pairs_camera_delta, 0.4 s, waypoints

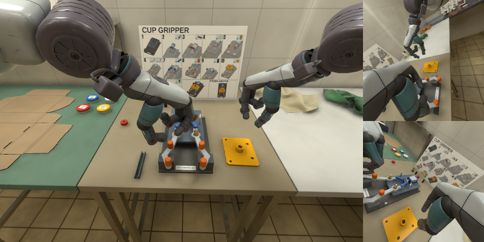R 204 -11 481, 0 80 60, -48 -53 71, 11, tips 21 36 153, 23 79 155, 8 55 93. L -27 38 398, 0 81 59, -83 33 -44, 9, tips 24 -37 133, 26 -79 135, 9 -54 92. Base. Camera 392, 0 -80 -60

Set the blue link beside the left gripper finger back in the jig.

R: position x=+0 y=+0 z=+0 grip=-1 thumb thumb_x=+0 thumb_y=+0 thumb_z=+0 index index_x=+0 index_y=+0 index_z=-1 middle middle_x=+0 middle_y=+0 middle_z=+0 | L: position x=+12 y=-30 z=+68 rotation rx=-1.3 ry=+22.5 rz=+16.3 grip=-1 thumb thumb_x=+0 thumb_y=+0 thumb_z=+0 index index_x=+0 index_y=+0 index_z=+0 middle middle_x=+0 middle_y=+0 middle_z=+0
